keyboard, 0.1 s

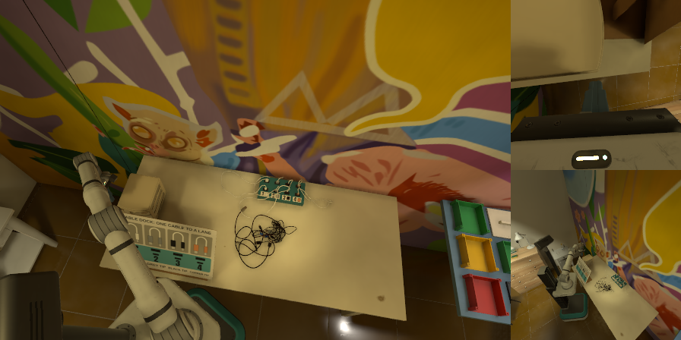R -568 1272 539, 17 95 -28, -14 -26 -96, 0. Base. Camera 2194, 5 87 49, 100 -6 0

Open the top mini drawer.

> f7
